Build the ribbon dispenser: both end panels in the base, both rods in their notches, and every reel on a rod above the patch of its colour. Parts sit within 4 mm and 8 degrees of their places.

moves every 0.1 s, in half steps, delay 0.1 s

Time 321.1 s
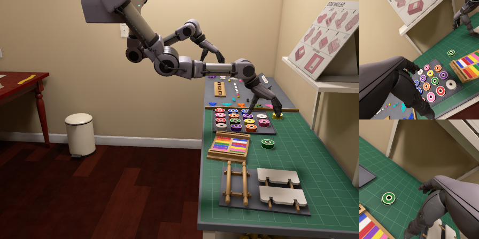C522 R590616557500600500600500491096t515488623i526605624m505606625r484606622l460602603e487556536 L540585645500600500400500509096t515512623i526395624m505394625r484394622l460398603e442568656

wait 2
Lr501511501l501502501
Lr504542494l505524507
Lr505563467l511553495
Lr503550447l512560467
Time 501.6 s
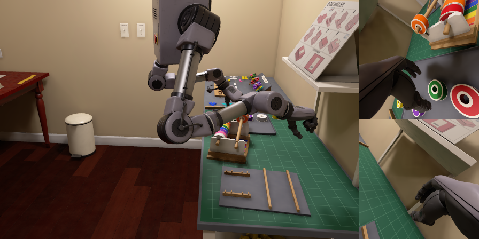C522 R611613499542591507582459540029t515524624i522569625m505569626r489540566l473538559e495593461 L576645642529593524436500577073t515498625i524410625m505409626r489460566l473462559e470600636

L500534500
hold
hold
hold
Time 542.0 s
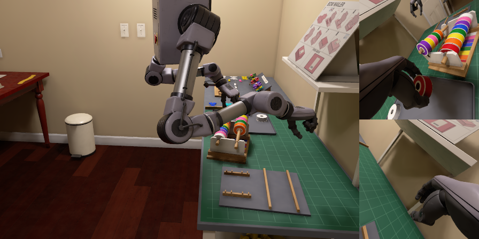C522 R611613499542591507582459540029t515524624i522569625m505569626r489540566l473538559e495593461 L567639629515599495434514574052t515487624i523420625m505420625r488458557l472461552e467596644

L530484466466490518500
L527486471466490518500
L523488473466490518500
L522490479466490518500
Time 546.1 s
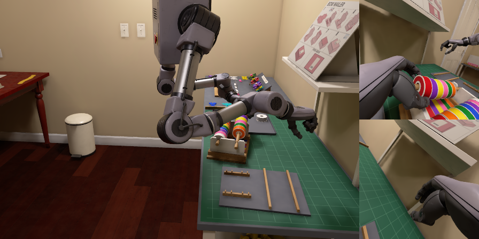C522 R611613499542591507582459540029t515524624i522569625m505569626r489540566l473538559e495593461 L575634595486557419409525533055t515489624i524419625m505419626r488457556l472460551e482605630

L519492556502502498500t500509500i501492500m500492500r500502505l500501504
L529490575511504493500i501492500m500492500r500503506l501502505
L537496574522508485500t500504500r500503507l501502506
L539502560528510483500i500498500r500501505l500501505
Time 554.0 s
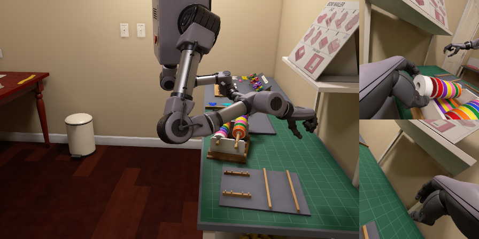C522 R611613499542591507582459540029t515524624i522569625m505569626r489540566l473538559e495593461 L579633605486555417409526533052t515486624i524420625m505420625r488457556l472460551e485602642

L493498475504502500500
L495490476506502499500
L495492476
L493500477
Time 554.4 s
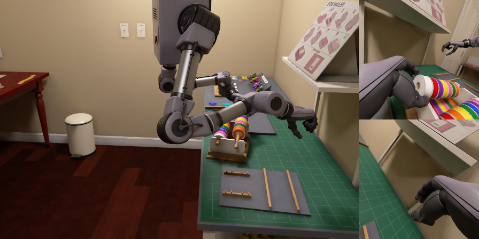C522 R611613499542591507582459540029t515524624i522569625m505569626r489540566l473538559e495593461 L577633599485557419409525534052t515486624i523420625m505420625r488457556l472460551e483604636

L494508481498500500500
L496510486496500500500
L497508492
hold
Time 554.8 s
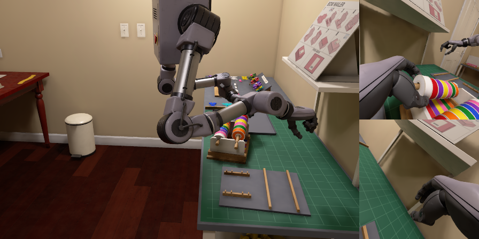C522 R611613499542591507582459540029t515524624i522569625m505569626r489540566l473538559e495593461 L576634595485556418409525534052t515486624i523420625m505420625r488457556l472460551e482604632

hold
hold
Lt501493500i500504500m500504500
L500502500t499500500i500501500m500501500
Lt500501500i500499500m500499500
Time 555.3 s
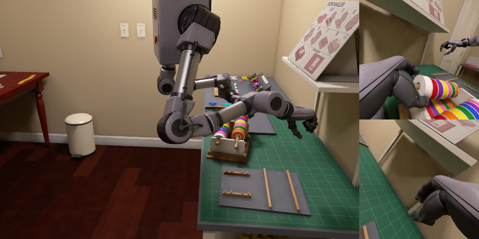C522 R611613499542591507582459540029t515524624i522569625m505569626r489540566l473538559e495593461 L576635595485555418409525534053t514487624i523420625m505420626r488457556l472460551e482604631

hold
Li500499500m500499500
L502500504t500501500i500498500m500498500
L509496527t500505500i500495500m500495500r500500501
L517492556502500500500t501509500i501492500m500492500r500502505l500501504
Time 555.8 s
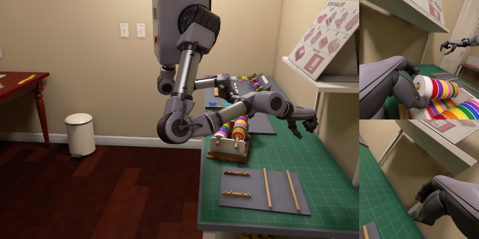C522 R611613499542591507582459540029t515524624i522569625m505569626r489540566l473538559e495593461 L576635595485555418409525534056t514489624i524418625m505418626r488457556l472460551e482604631

L523490580511500495500t501508500i501493500m500493500r500501505
L526494586523500491500r500501505l500501504
L524500582531502488500t500501500r500501505l500501504
L521504574535502488500r500501505l500501504
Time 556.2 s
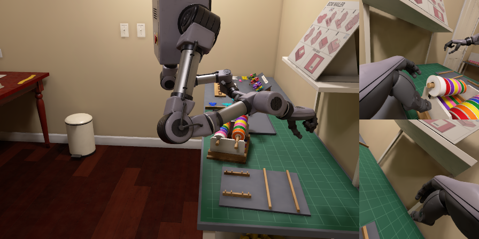C522 R611613499542591507582459540029t515524624i522569625m505569626r489540566l473538559e495593461 L580634609487562423410525536073t515497624i524410625m505410626r488459561l473461555e486601645

L520506572539502487500l500501503
L520506568539500487500
L520506568539500487500
L518506568539502487500
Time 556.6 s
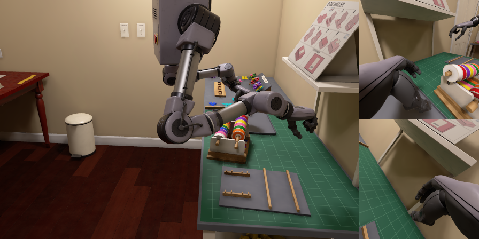C522 R611613499542591507582459540029t515524624i522569625m505569626r489540566l473538559e495593461 L584635623491579439412523542073t515497624i524410625m505410626r489460566l473462559e488598653

L520506570539502487500
L520508568537502488500
L518508568537502488500
L518508568537500488500
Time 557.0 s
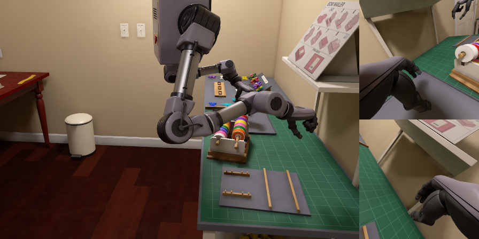C522 R611613499542591507582459540029t515524624i522569625m505569626r489540566l473538559e495593461 L589637640500594466415518550073t515497624i524410625m505410626r489460566l473462559e490596658

L520508568539500485500
L520510568539502487500
L518510566537502488500
L518510568539500487500
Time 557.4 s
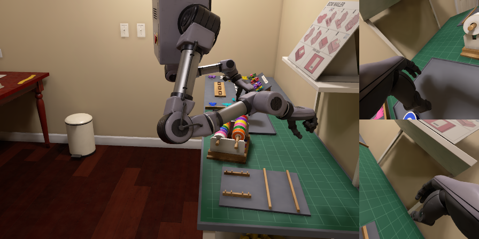C522 R611613499542591507582459540029t515524624i522569625m505569626r489540566l473538559e495593461 L593639656508599491417512554073t515497624i524410625m505410626r489460566l473462559e491595659

L518510568539500487500
L518512566537502488500
L519522564535502488500
L517536558533502488500
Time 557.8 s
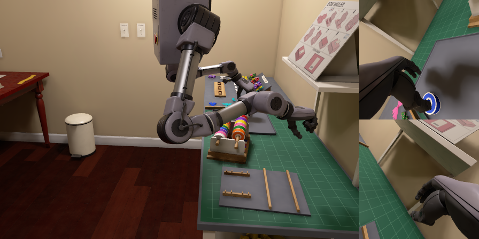C522 R611613499542591507582459540029t515524624i522569625m505569626r489540566l473538559e495593461 L597641671517597517418504557073t515497624i524410625m505410626r489460566l473462559e492595659

L510548535521500492500
L503550512
L500532500502500500500
hold
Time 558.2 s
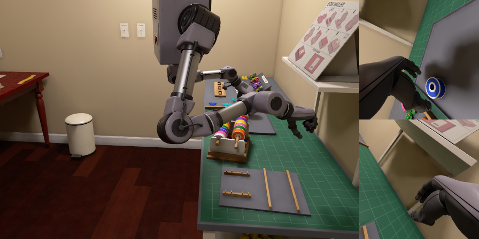C522 R611613499542591507582459540029t515524624i522569625m505569626r489540566l473538559e495593461 L600649680523592532419500558073t515497624i524410625m505410626r489460566l473462559e494597655

hold
hold
L498522498
L498542498t500498500i500502500m500502500
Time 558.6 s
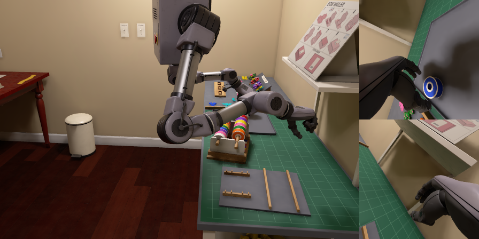C522 R611613499542591507582459540029t515524624i522569625m505569626r489540566l473538559e495593461 L600651680523592532419500558073t515497624i524410625m505410626r489460566l473462559e495598654

L500550496500498500500t500495500i499505500m500505500
L500542498t500492500i499509500m500508500
L500526500t500490500i499510500m500510500
L500510500t500489500i499511500m500511500
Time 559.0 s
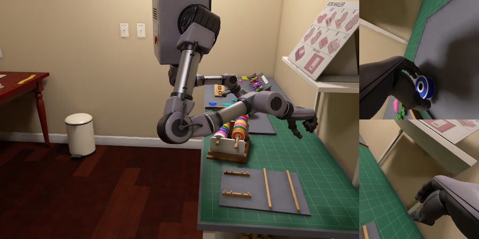C522 R611613499542591507582459540029t515524624i522569625m505569626r489540566l473538559e495593461 L600660679522592532418500558063t515493624i524415625m505414626r489460566l473462559e497600651

Lt500491500i500505500m500505500
Lt500498500i500501500m500501499
Lt501491499i500502499m500502498r500500498l500500499
Lt501486498i500505499m500506498r500500497l500500497
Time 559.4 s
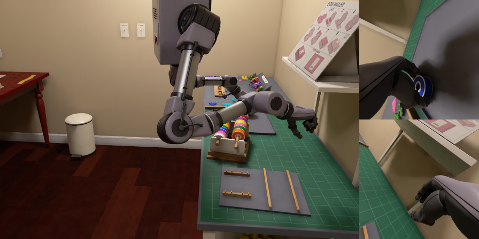C522 R611613499542591507582459540029t515524624i522569625m505569626r489540566l473538559e495593461 L600661679522592532418500558054t515489625i523421626m505420626r489460566l473462559e497600650

L500496500i500506500
L500474500t501485499i499509500m500509499r500500497l500500498
L498450500498500500500r500500497l500500498
L492430499492500503500i499509499l500500498
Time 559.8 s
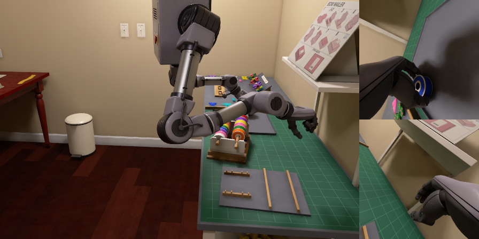C522 R611613499542591507582459540029t515524624i522569625m505569626r489540566l473538559e495593461 L600659679522592532418500557052t515487624i523421626m505420625r489460562l473462556e497600651

L485426496485498506500t501485498i499507499r500500497l500500498
L477446493477498509500
L470474487471498511500r500499497l500499498
L466492488467498514500
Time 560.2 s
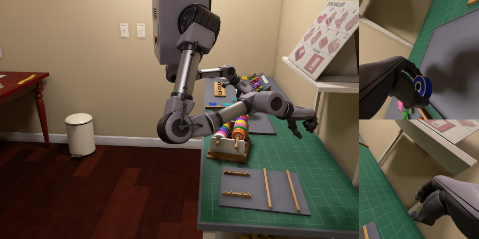C522 R611613499542591507582459540029t515524624i522569625m505569626r489540566l473538559e495593461 L597646678519595524418502557052t515488625i523422626m505421625r489460559l473462554e492595660

L470496487469496512500
L477496491475496509500r500499499l500499499
L481498492483498508500
L489500495491500505500
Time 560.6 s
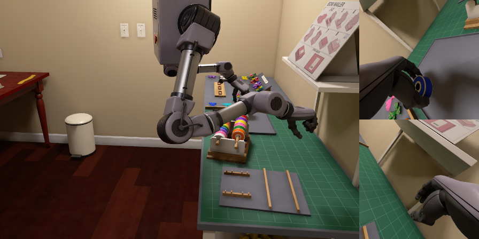C522 R611613499542591507582459540029t515524624i522569625m505569626r489540566l473538559e495593461 L591645675511599506416507554052t515488624i523422626m505421625r488459557l473461552e488589667

Lt502484498r500499499l500499499
L500500500498500500500
hold
hold
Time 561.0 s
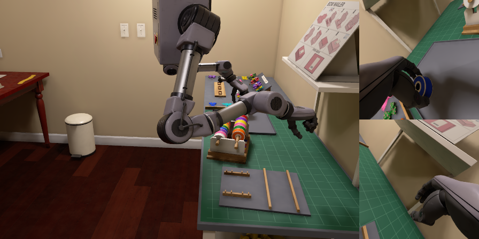C522 R611613499542591507582459540029t515524624i522569625m505569626r489540566l473538559e495593461 L589645674508600499416507553052t515488624i523422626m505421625r488457556l472460551e488588669

B499499499
B496492493
B489481481
B480468468
